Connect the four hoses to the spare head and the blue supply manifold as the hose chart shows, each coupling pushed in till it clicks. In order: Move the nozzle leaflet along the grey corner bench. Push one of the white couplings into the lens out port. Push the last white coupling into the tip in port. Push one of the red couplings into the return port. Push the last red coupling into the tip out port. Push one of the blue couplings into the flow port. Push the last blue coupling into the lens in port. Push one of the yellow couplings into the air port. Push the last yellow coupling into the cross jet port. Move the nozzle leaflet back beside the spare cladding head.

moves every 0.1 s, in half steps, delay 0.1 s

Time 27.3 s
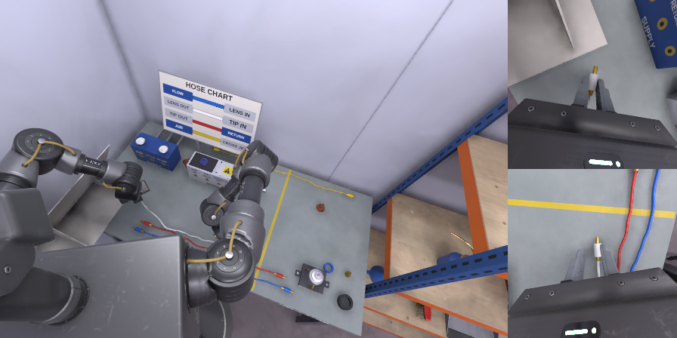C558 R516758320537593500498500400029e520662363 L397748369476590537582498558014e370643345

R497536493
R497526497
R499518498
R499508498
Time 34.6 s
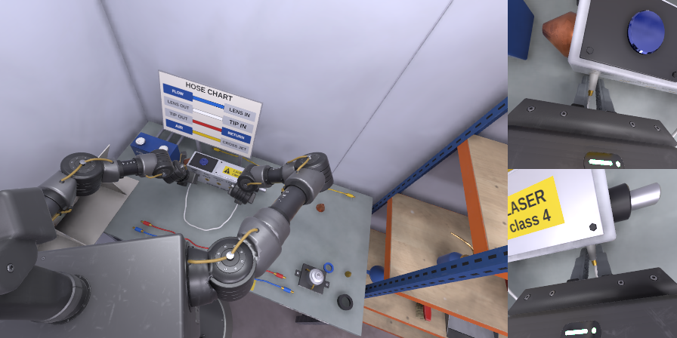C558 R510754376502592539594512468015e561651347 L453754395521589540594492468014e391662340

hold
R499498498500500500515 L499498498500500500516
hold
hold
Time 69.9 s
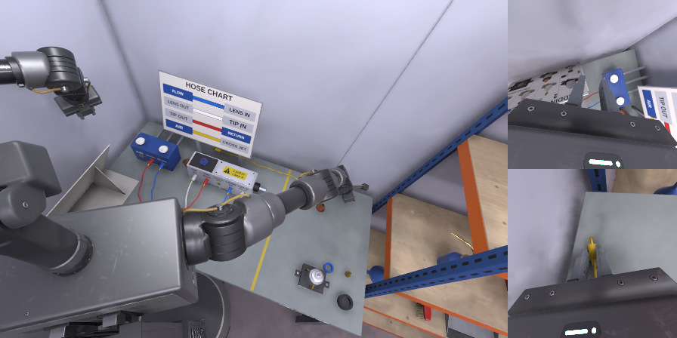C558 R647763387556581514509511401015e570668344 L368669405470591530574502567027e350585342

hold
R500500500
R500500500
R500502500497498499500
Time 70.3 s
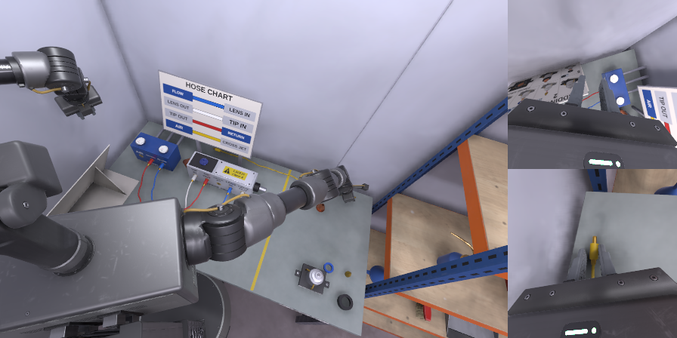C558 R647763387556582514509511401023e570668344 L369669405470591530574502567027e350585342

R500504500493492498500
R500506500491490499500
hold
hold
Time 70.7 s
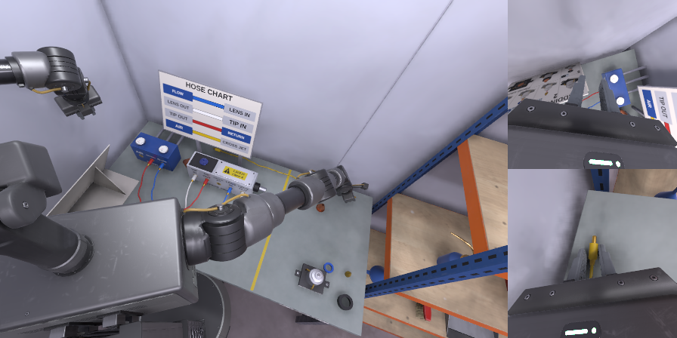C558 R647764387556582513513507401023e569670345 L369669405470591530574502567027e350585342

hold
R500500500500500500477
hold
hold
hold
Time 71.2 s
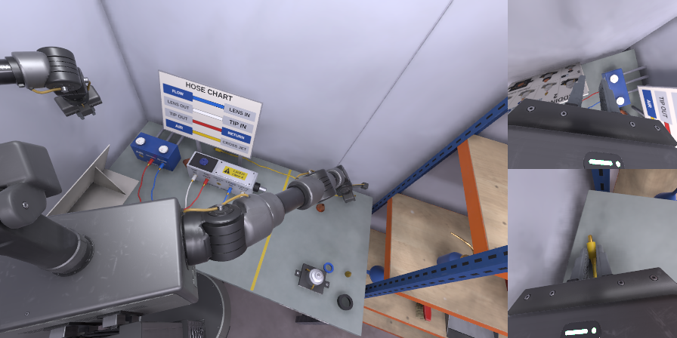C558 R647764387556582513514506401015e568671345 L369669405470591530574502567027e350585342

hold
hold
R502474499
R502444499499496498500
R501412497498490494500
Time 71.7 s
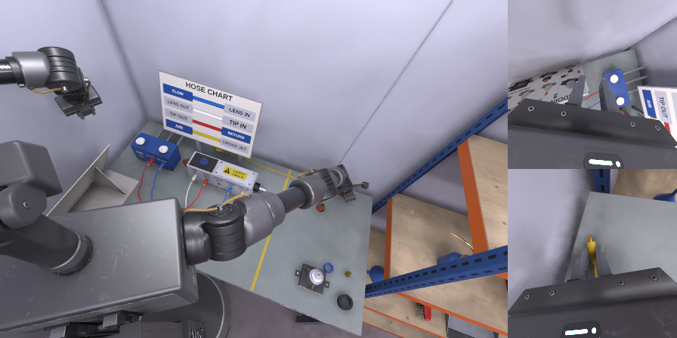C558 R647761387557581513514506401015e569669345 L369669405470591530574502567027e350585342

R498392494497482493500
R499380492496476491500
R499376492498472488500
R500378494497468486500
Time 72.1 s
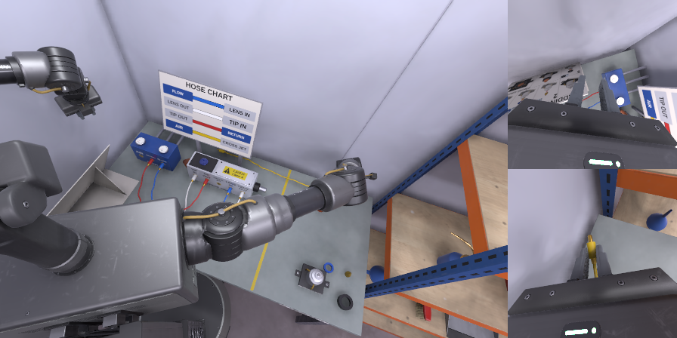C558 R647740386559579519527503404015e582647334 L368669405470591530574502567027e350585342

R502378495497466486500
R502378495499462485500
R502380495500462483500
R502384493502462482500
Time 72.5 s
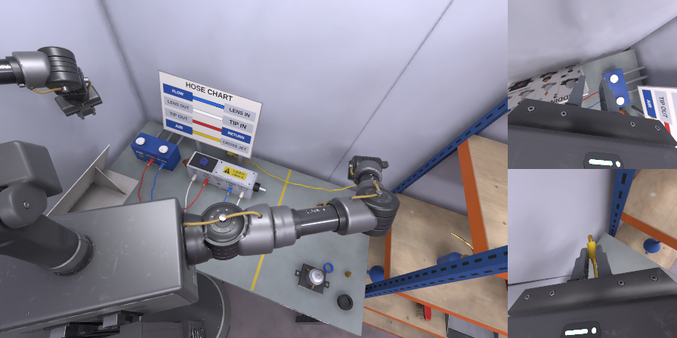C558 R647717385560573532549498413015e590637311 L369669405470591530574502567027e350585342

R500386494502462482500
R500386494502462484500
R495388493505460485500e501488418
R489388489509460490500
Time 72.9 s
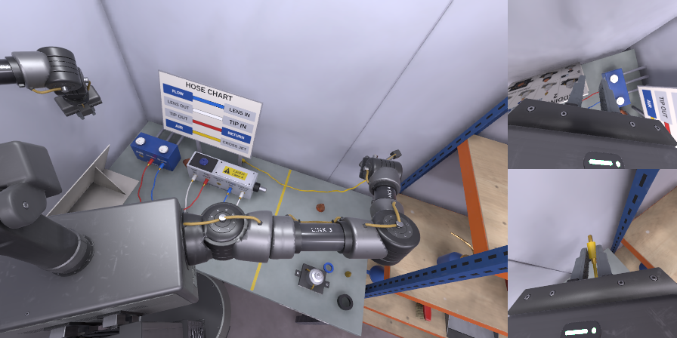C558 R647694384558566548569492428015e592633293 L369669405470591530574502567027e350585342

R482384486512460493500
R474384482512462498500
R464384479513464501500e488486436
R457388478514466508500
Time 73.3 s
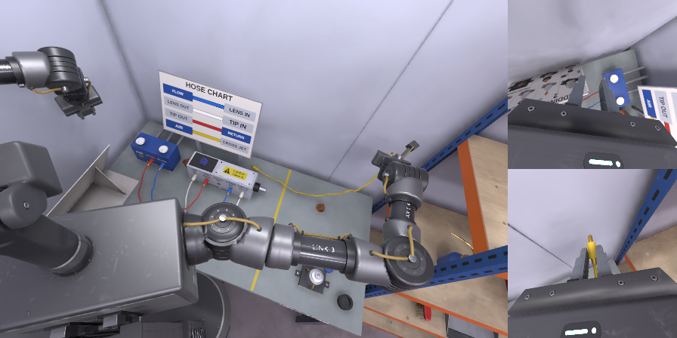C558 R643672381546559566585493448015e590629277 L369669405470591530574502567027e350585342

R449390474516466513500
R444398472514468518500
R438400468513472523500
R431404466511474528500
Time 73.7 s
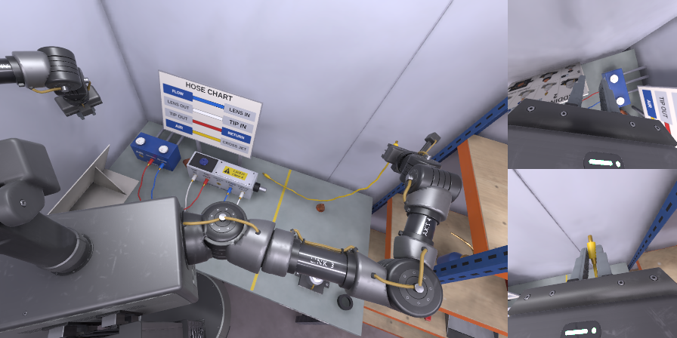C558 R634653376527555579594503465015e588626267 L369669405470591530574502567027e350584343

R426406464510476532500
R420410464507476536500e490476485
R419416463506478538500
R417422461504480539500
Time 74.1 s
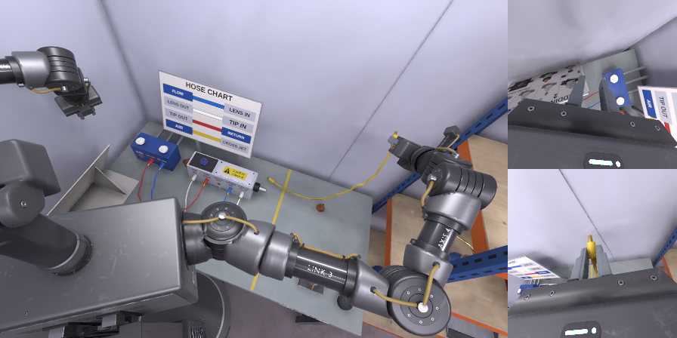C558 R618632368500552585595526484015e585621261 L369669405470591530574502567027e350584342

R417426463502482540500
R417432461501484540500
R417436463499484543500
R415440464499486543500
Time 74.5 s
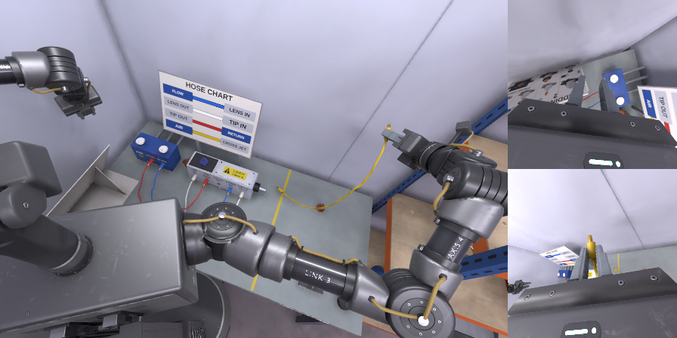C558 R602618360477548585586550495015e583617258 L369669405470591530574502567027e350585342

R415442464497486542500
R411446464496484540500e494504485
R407448465494482541500e498510490
R400448470494482541500e508528503
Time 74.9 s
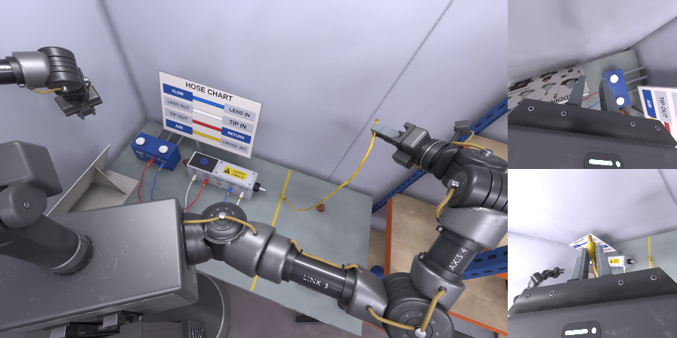C558 R585606353458540581570571502015e582617255 L369669405470591530574502567027e350585342

R394450474494480541500e511536511
R388456481493478537500e515544518
R383464485491476533500
R378472494494474528500
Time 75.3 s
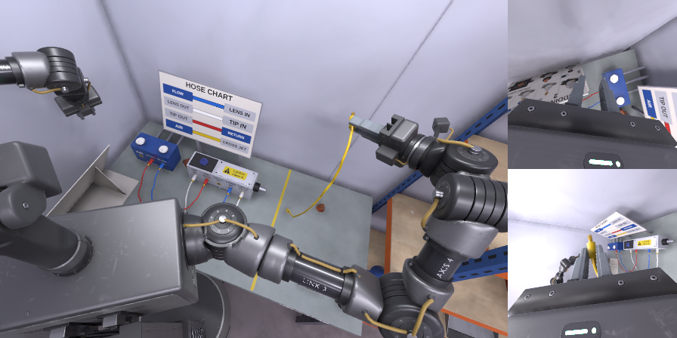C558 R564597347439530573550586506015e584623256 L369669405470591530574502567027e350585342

R377482504493472522500
R378496517494472513500
R382508526494472507500
R386520537497472499500
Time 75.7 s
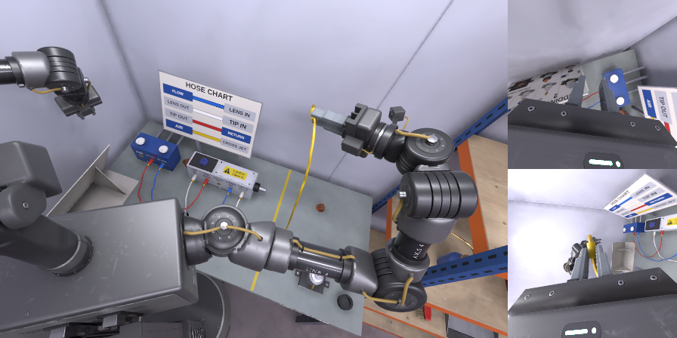C558 R541595348424525560538592511015e589634271 L369669405470591530574502567027e350585342

R391528544500472494500
R403536548502476489500
R415538548504478488500
R435536542504484488500
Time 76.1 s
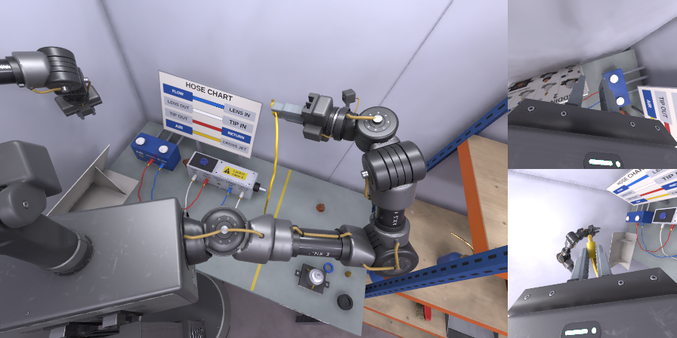C558 R520601357416529546541589518015e592636288 L369669405470591530574502567027e350585342

R455530532505488490500
R477518519
R492506507501498497500
hold
